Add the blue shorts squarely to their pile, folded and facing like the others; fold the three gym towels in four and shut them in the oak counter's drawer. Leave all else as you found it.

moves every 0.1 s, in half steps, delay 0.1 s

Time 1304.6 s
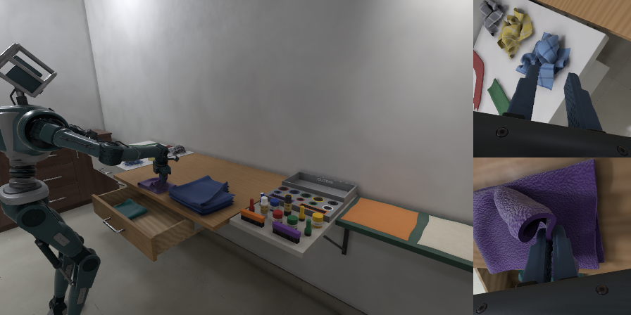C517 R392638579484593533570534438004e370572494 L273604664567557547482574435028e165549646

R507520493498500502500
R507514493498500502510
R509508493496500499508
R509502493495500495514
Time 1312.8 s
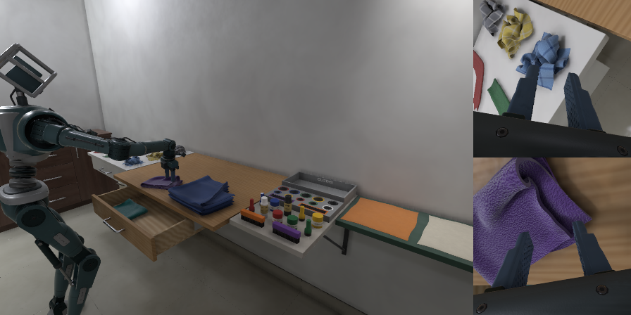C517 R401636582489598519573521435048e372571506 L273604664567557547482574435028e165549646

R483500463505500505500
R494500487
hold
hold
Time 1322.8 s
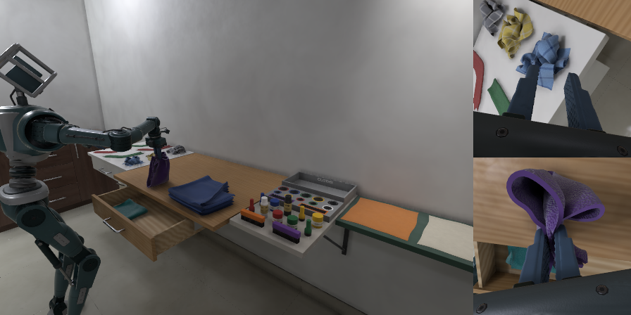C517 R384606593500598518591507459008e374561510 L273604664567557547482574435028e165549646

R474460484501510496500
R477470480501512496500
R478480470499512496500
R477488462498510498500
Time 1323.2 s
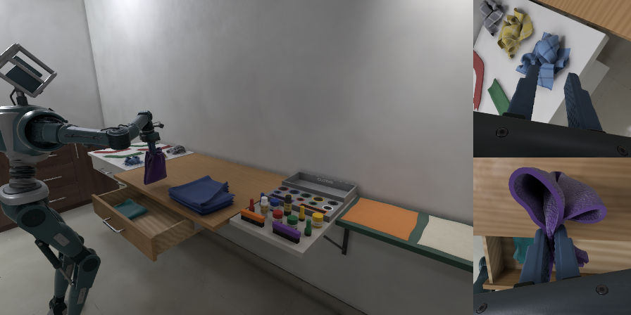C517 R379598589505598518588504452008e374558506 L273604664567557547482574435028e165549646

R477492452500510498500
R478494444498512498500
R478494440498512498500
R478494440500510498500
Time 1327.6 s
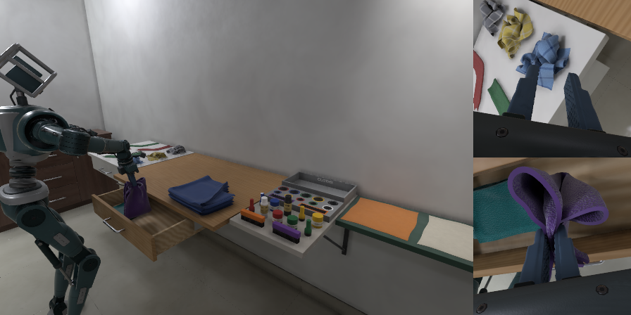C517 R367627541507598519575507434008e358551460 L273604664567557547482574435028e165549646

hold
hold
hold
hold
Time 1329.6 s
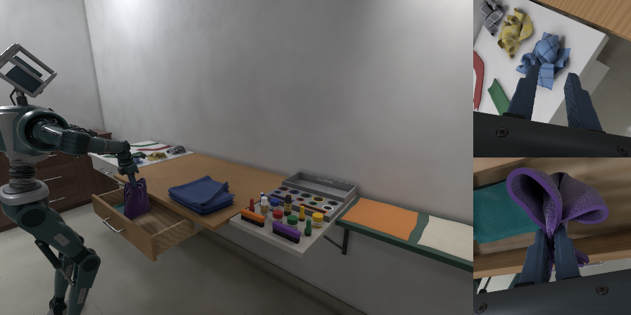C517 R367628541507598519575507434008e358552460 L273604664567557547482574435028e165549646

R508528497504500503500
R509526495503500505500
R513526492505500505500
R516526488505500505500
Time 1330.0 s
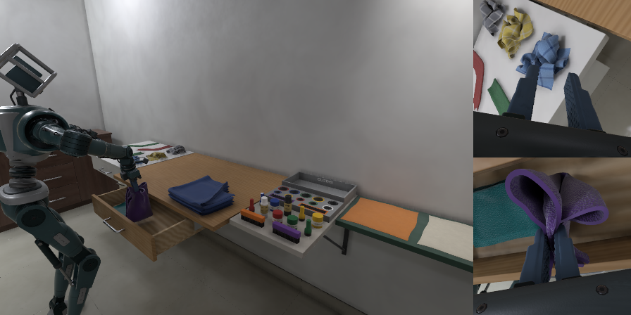C517 R369635541504597522574512434008e358552460 L273604664567557547482574435028e165549646

R516526486505500505500
R518526485503502505500
R521526483503502505500
R521530483505500507500
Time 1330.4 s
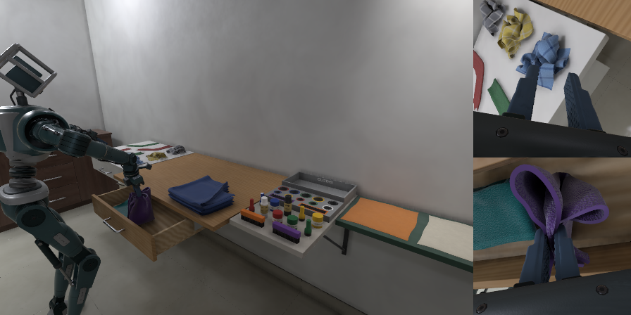C517 R372640538501597524574515434008e358552459 L273604664567557547482574435028e165549646

R521532481507500507500
R523534479507500505500
R526536477505500505500
R526536477505500507500
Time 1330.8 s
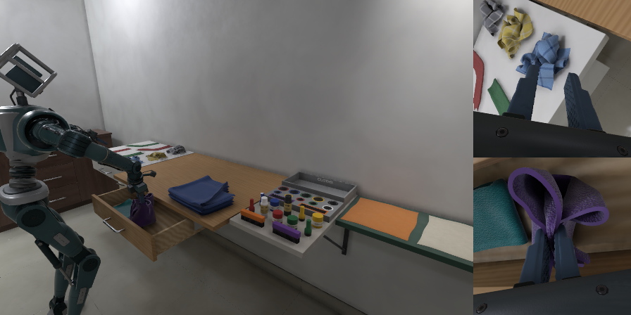C517 R378648533497596529573522435008e358553459 L273604664567557547482574435028e165549646

R526536477505500507500
R526534477505500507500
R523532479505500507500
R523530479505500505500
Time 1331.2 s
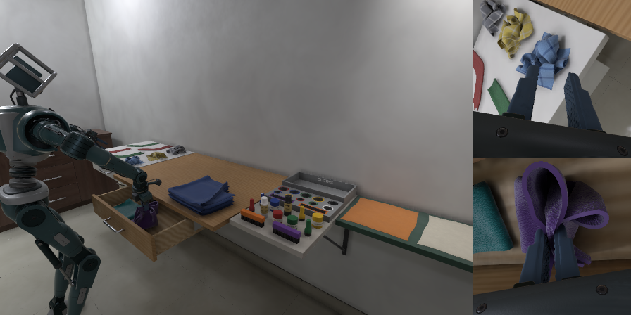C517 R383655528492594532572528436008e359555461 L273604664567557547482574435028e165549646

R523528479505500505500
R521528479505500505500
R521526481505500505500
R523524481503500505500
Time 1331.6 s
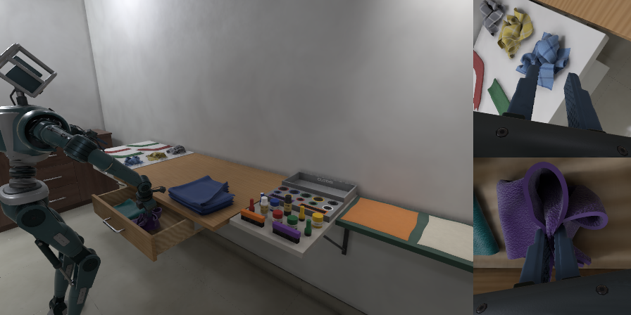C517 R388662524489593536571532437008e360558463 L273604664567557547482574435028e165549646

R521524481503500505500
R521520483503500505500e506512513
R519518483505500505500e508512515
R518516485
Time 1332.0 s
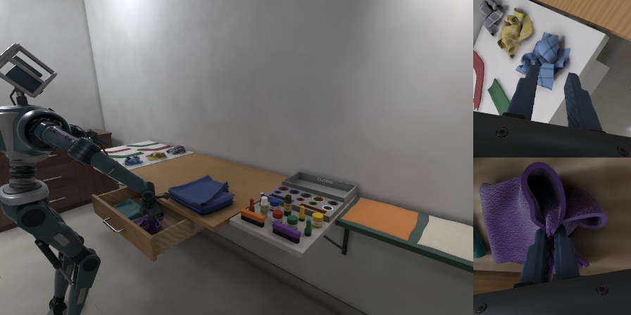C517 R393666520486591538570536438008e361561466 L273604664567557547482574435028e165549646

R516516484504500503500
R516514486
R516512486501500504500
R514508488
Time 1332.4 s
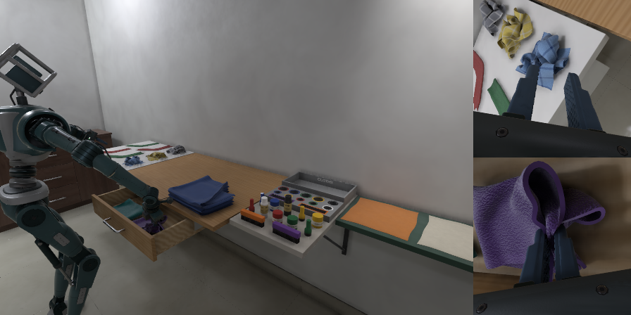C517 R397670516484590540569539439008e362564468 L273604664567557547482574435028e165549646

R512508488502500502500
R507504493
R502502498502502502500
hold
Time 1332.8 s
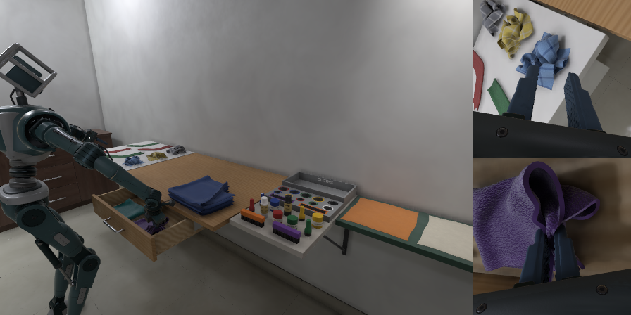C517 R399671515483590541569540439008e362567470 L273604664567557547482574435028e165549646

hold
R503500496497498495510
R507498493491498491517
R509496493490500488500
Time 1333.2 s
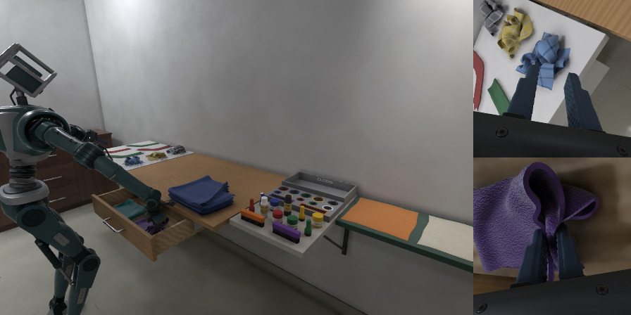C517 R399671514485591539570538439016e362566470 L273604664567557547482574435028e165549646

R509498493490500486517
R509498491490500486500
R509498491488500488517
R509496493488500488500
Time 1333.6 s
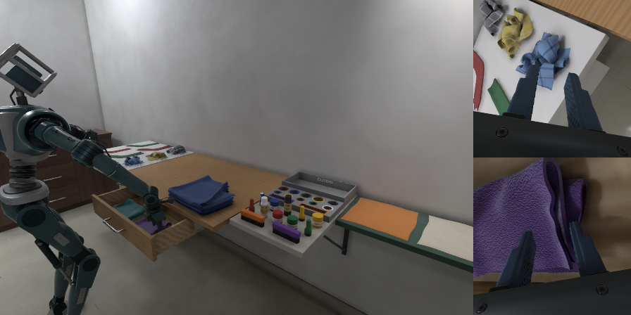C517 R401671512494595531573526436042e362564468 L273604664567557547482574435028e165549646

R509494493490500488500
R509484491493500491500
R507474493493500493500
R507464495493500493500
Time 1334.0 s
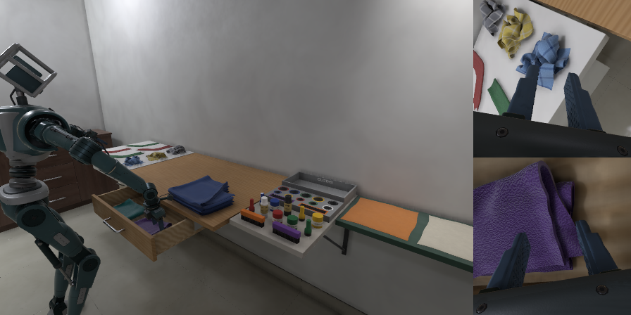C517 R403668511501597524574515435050e362561466 L273604664567557547482574435028e165549646

R505458497495500493496
R502456500
R497458506498500500496
R494458513
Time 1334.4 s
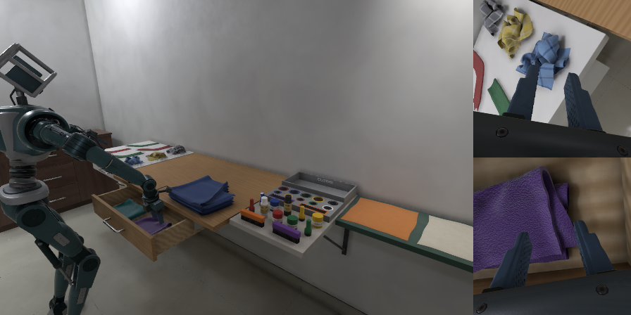C517 R404659510505598521575510434044e360556462 L273604664567557547482574435028e165549646

R491454517500500500496
R489452523
R486454524
R491472517
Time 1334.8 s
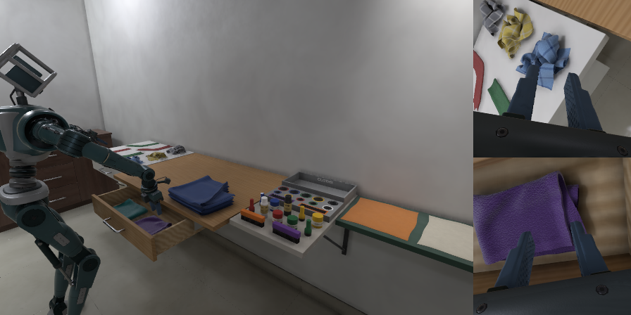C517 R402649515505598521575510434040e357552459 L273604664567557547482574435028e165549646

R497490506
R500500502
hold
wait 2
R499528494498500500497
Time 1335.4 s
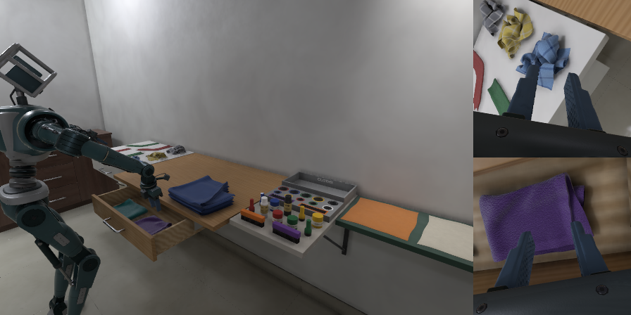C517 R401647516505598521575510434040e357551458 L273604664567557547482574435028e165549646

R500554488494500497495
R500562486494500497500
R498556488494500497497
R497550490494500497500
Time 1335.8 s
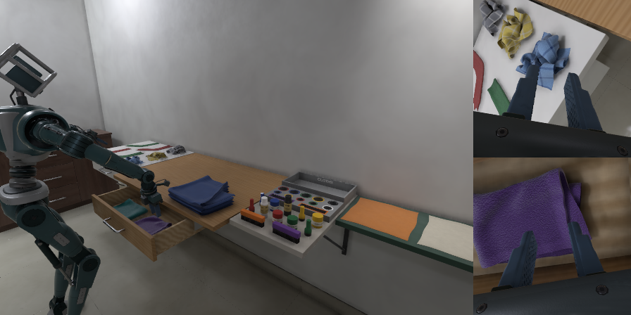C517 R401656514506598518575508434035e359554461 L273604664567557547482574435028e165549646

R499546492494500497500
R501542496494500499500
R500536500
R500534500
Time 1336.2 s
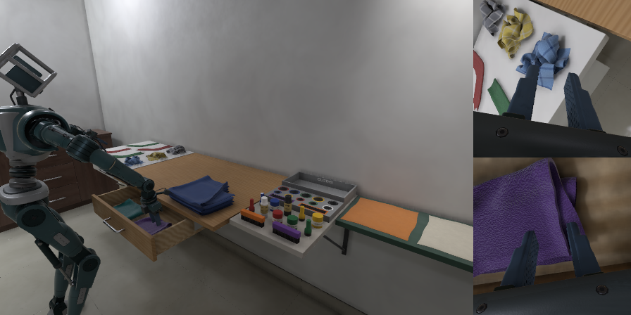C517 R401666512507599514575504434032e361559465 L273604664567557547482574435028e165549646

R500532500
R500530500
R500526500500500502500
R500522500
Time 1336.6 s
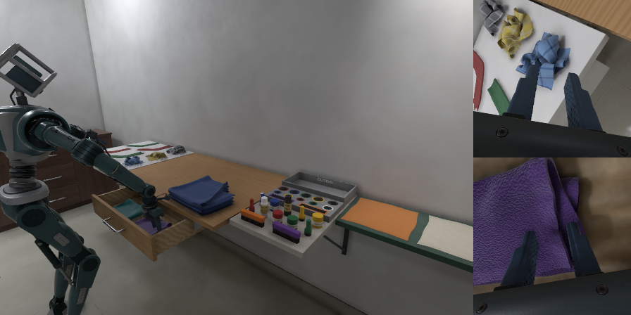C517 R401673512507599514575503434032e362563468 L273604664567557547482574435028e165549646

R500518500498498500500e508508515
R500512500
R500502502500500500500
hold
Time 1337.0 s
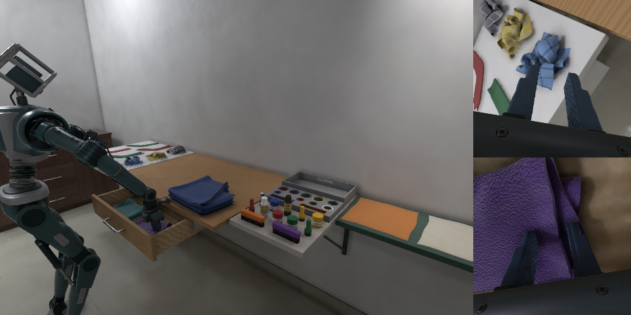C517 R401677512507599513575503434032e364565471 L273604664567557547482574435028e165549646

hold
R500500502496500497496
R498500502495500495490
R495500503
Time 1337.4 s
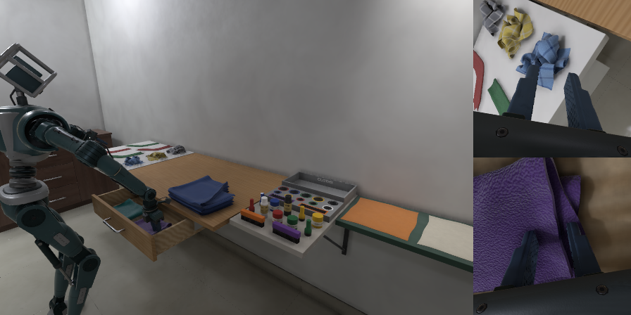C517 R401677512507599512575502434031e364565471 L273604664567557547482574435028e165549646

R497500504498502498496
R495500505
R495500507500500500494
R495500505
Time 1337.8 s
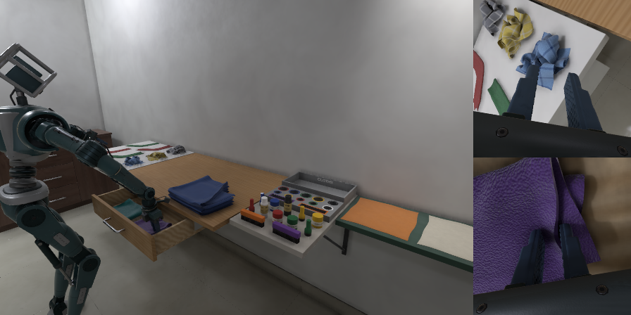C517 R400677513509599510575500434018e364565471 L273604664567557547482574435028e165549646

R495500505500500500497
R495500503
R495500503500500500497
hold
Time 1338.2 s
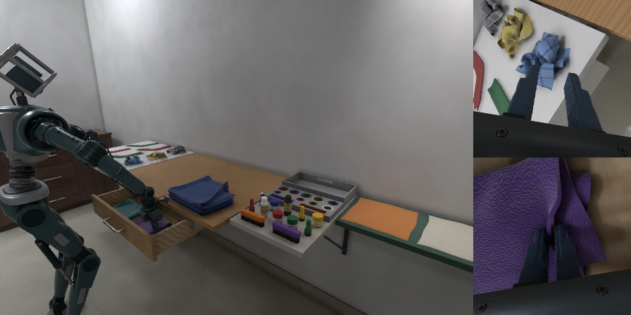C517 R399677514509599510575500434009e364565471 L273604664567557547482574435028e165549646

R498500502500500500505
R500500500
R500500500500500500497
hold
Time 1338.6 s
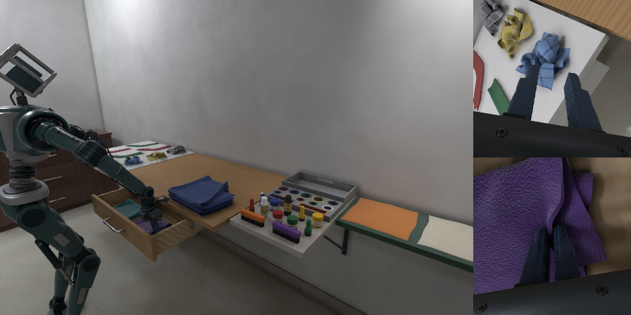C517 R398677515509599510575500434007e364565471 L273604664567557547482574435028e165549646

hold
R500500502500500500504
R500500502500500500495
hold
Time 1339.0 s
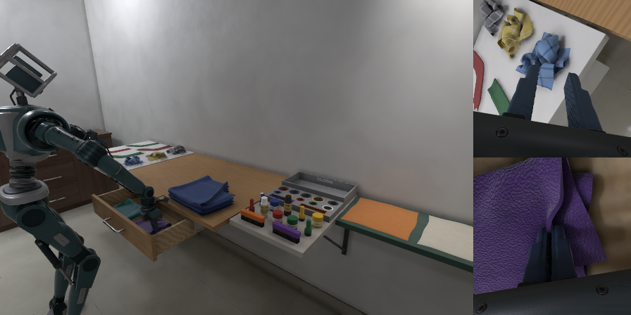C517 R398677515509599510575500434004e364565471 L273604664567557547482574435028e165549646

R500500500
hold
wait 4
R500496498505500505500
R503490494511500508500
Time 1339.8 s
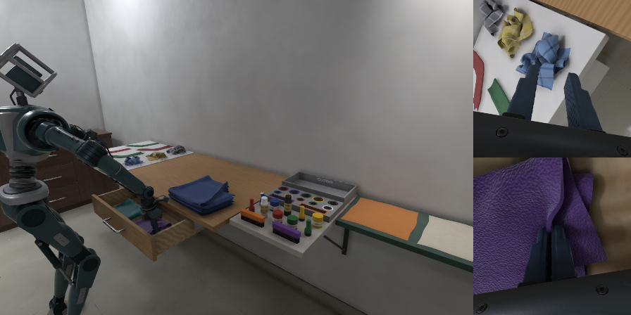C517 R398677515509599510575500434003e364565471 L273604664567557547482574435028e165549646

R505488493513500510500
R505492495511498510500
R507496495507500507500
R507498493505500505500
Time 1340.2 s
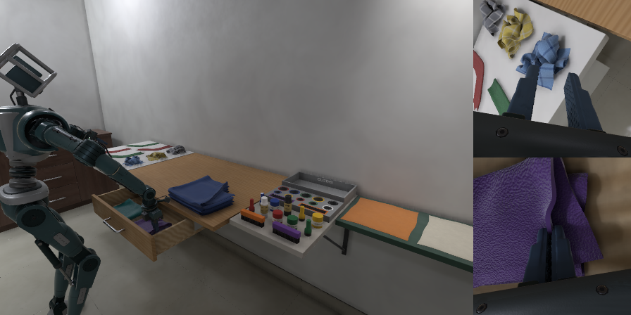C517 R399675514504598517575509434003e363564469 L273604664567557547482574435028e165549646

R507500493506500503500
R509500493504500503500
R507500493503500505500
R507500491503500505500
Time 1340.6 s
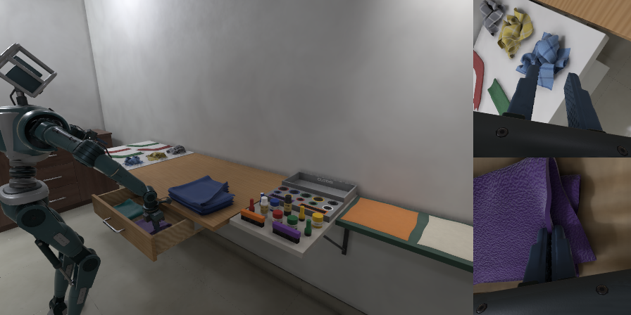C517 R401674512500598521574514435003e363564469 L273604664567557547482574435028e165549646

R509502491503500505500
R509502493
R505502497502500502500
R500500498
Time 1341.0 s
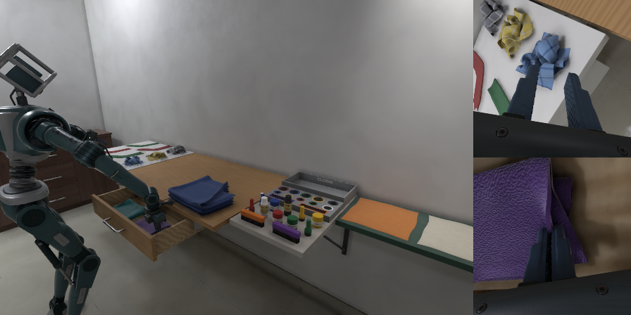C517 R403675510497597523574517435003e363565470 L273604664567557547482574435028e165549646

hold
hold
R505500497497500495510
R509500495495500493517
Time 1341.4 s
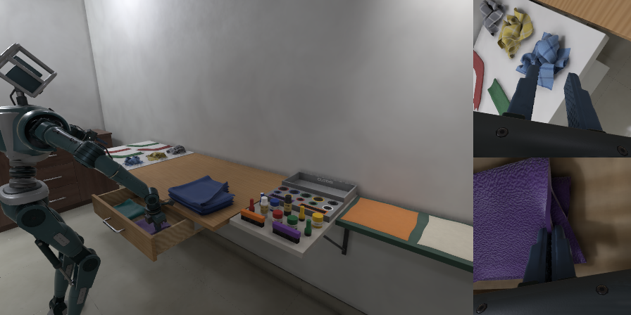C517 R403675510497597524574518435003e363565470 L273604664567557547482574435028e165549646

R507498495493500493500
R505496495493500493508
R505484497495500495500
R502472498497500495505
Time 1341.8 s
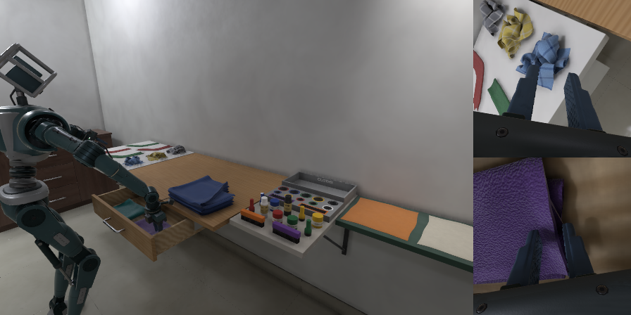C517 R404674509502598520575512435024e363564469 L273604664567557547482574435028e165549646

R502458498497500495500
R502448500496500497503
R499444506498502498500
R492444511
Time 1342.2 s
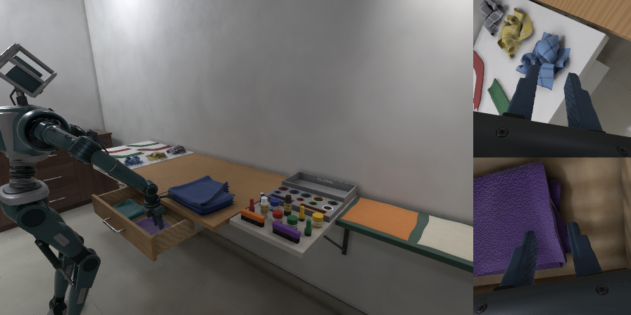C517 R405666509505599516575507434033e361559465 L273604664567557547482574435028e165549646

R485442518
R478440527500500498505
R470438536
R466434541
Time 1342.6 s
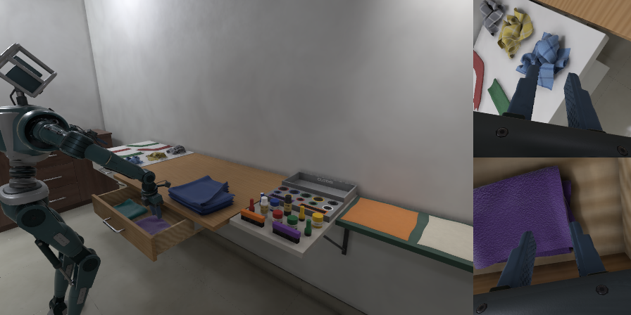C517 R402653513507598516575506434038e358553460 L273604664567557547482574435028e165549646

R461430547
R461434547
R476460529500500498500
R492486511500498500503
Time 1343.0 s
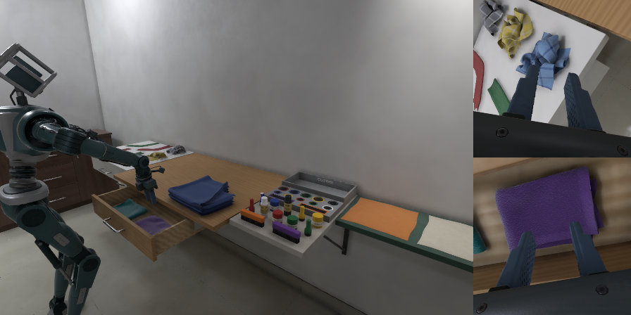C517 R394639522508598516574505433038e355550457 L273604664567557547482574435028e165549646

hold
R500502500
hold
hold
hold
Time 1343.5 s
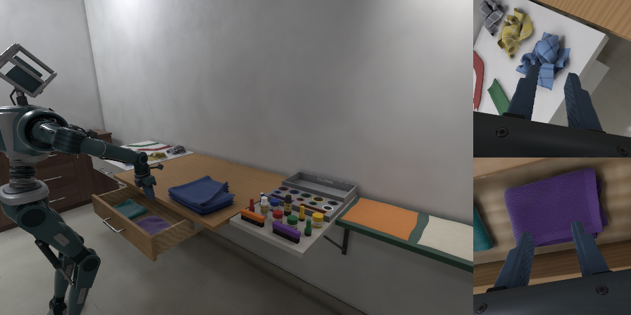C517 R393637523507598516575505434041e355549457 L273604664567557547482574435028e165549646

R490476513501488496500 L498494500494498497505
R480452527499476492500 L496488499489498492509
R475440535499472492500 L494484499487498490500
R473442534499472492500 L496486499489498490513
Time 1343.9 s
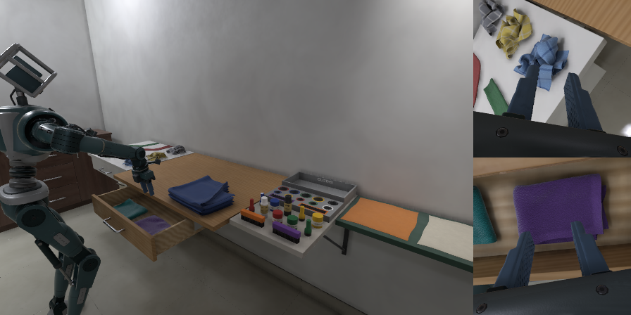C517 R390630527509598517582502443041e354548456 L273603664569557544485571431028e163549645

R473446534499472492500 L498486500489498490500
R472448536499472492500 L496484499487498490516
R470448538499470492500 L494484499487496490500
R468450538499470492500 L496484499487496490508
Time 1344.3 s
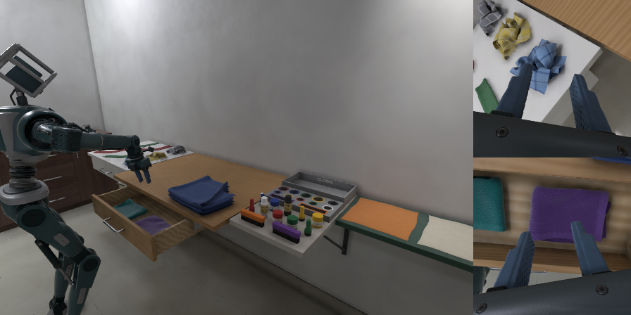C517 R384618535512598518592496462041e354548455 L272599664572556540491566425044e159550642

R468454538499472494500 L496486499487498492500
R468458538499472494500 L496486499489498492503
R466460539501472492500 L496486499489496490500
R464464541499472492500 L496484497487498490504
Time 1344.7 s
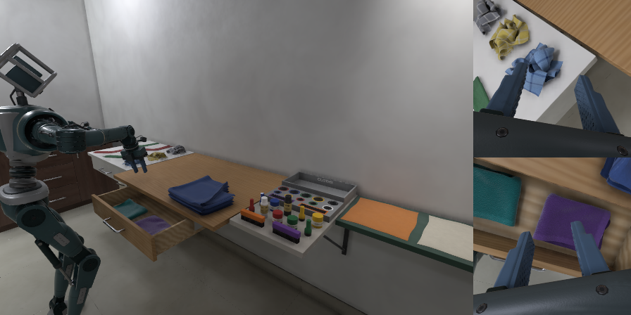C517 R377609543513597520598490483041e356549458 L271596664575555537497559419052e156551638

R464466541499470492500 L494484499487498490500e486500488
R464470541499472494500 L494486501489498492504e487496490
R462476541499472494500 L496486501489498492500e489492490
R459480543499472492500 L496486499487498492500
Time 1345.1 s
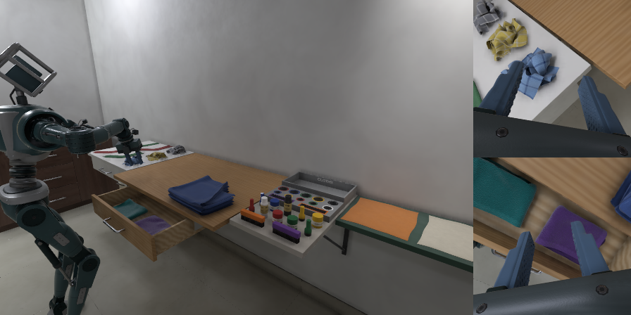C517 R369601552514596523599485504041e361551464 L270593663578553534502552414060e153551636

R459482545499472492500 L496484499487498490500
R459484545499472492500 L496484499487498490500
R457486544501472492500e527504550 L496484501489498492500e491484491
R455486546501472492500e526498554 L496484499489498492500e495472491
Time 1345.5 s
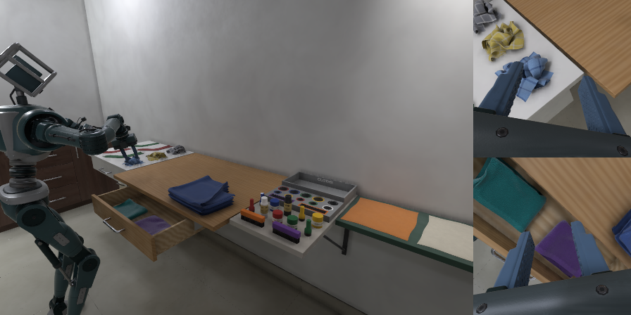C517 R360598561515596525594478525041e366554473 L269589663581550531508543410060e151549633

R453486548499472492500 L494484499487498492500e497472492
R451486547499472494500 L496484499487498490503e497474492
R451486547499472494500 L496484501489498490500e495474491
R450488549499472492500 L496486499489498490500e495476491
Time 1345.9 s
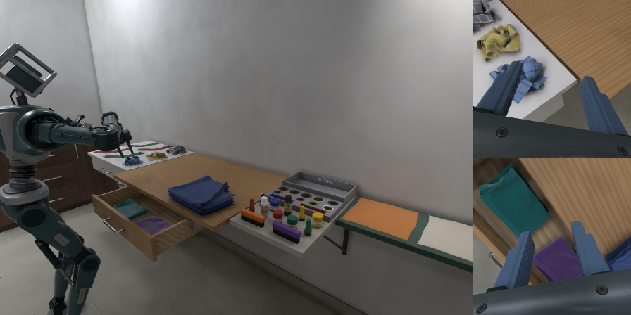C517 R350595572515595528586473544041e372554487 L268586663584547527511534407063e150544632

R450490551499472492500 L496484499489498490500e497474492
R448490551499472492500 L496484501487498490500e499470492
R444490550499472492500 L494484499487498492500e503466490
R444490552499472492500 L494484499489496492500e505462493
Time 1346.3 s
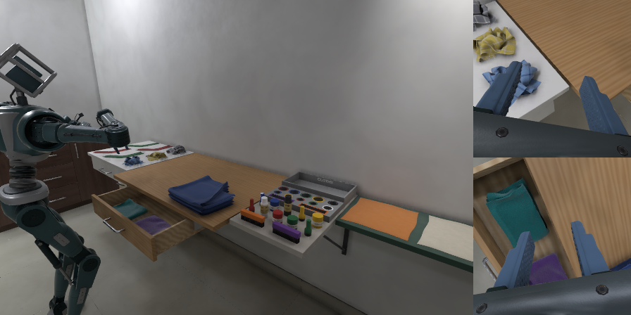C517 R339592583515594530573469561041e374555505 L267583663586544525515524404063e150538630

R444492552499472494500 L496484499489498490500e507456493
R442494552499472494500 L496484499489498490500e515448496
R441494554501472492500 L496484501489496490500e515442496
R439494556501472492500 L496484499487498490500e523440495
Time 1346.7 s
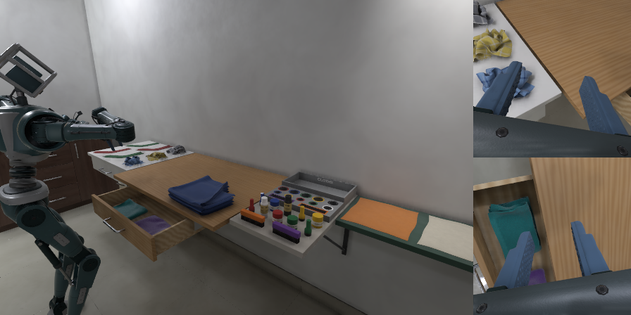C517 R326591594513594532556466575041e373554524 L266579663589540523518515403063e151528628

R437494555499472492500 L496484501489498490500e523448495
R437496557499472494500 L496484499489498492503e515460492
R437498557501472494500 L494484499487496492500e510470489
R440498554501472492500 L496486499489498492500e511474494
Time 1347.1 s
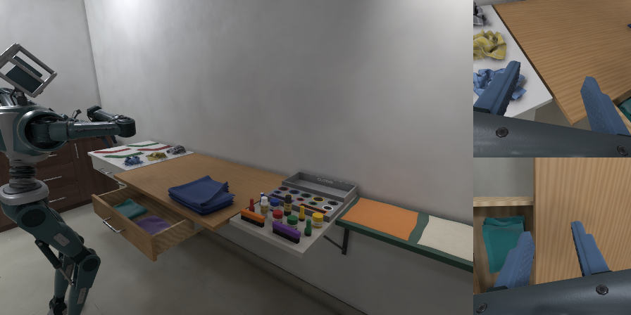C517 R313590607512593534537464585041e367552542 L265576663591536521521505402066e155517627

R461498533501482494500 L498492500493498495500e508484497
hold
hold
hold
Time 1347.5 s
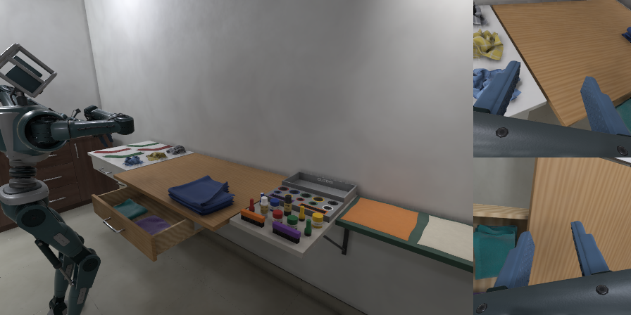C517 R306589612511593536527462589041e361551551 L265574663592534521522500402066e157514626

hold
B500499500
R500500500 B499496500
L500500500 B498492500
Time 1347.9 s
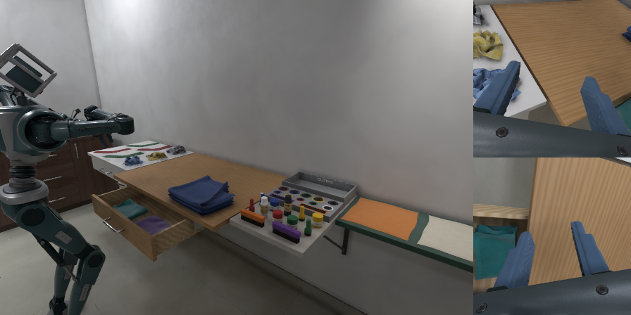C517 R306589612511593536527462589041e362551551 L265574663592534521522500402066e157514626

B498489500
B498487500
B497484500
B496481500
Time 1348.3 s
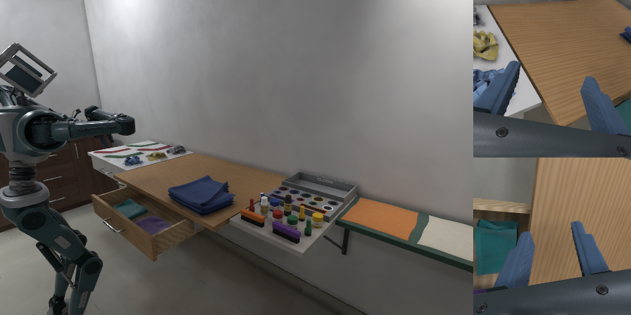C517 R310589608511593536527462589041e364551548 L268574659592534521522500402066e160514622

B495479500
B495476500
B495474500
B495472500
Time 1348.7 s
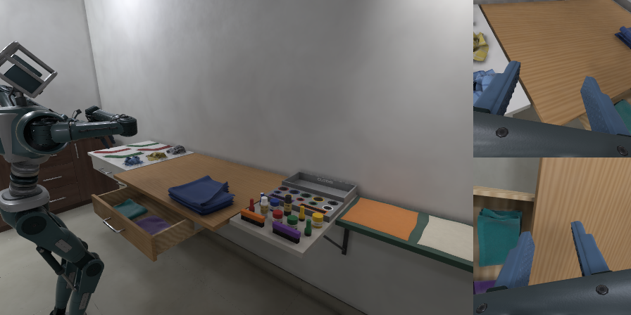C517 R314589601511593536527462589041e370551540 L273574652592534521522500402066e165514615

B494470500
B493468500
B493466500
B493464500
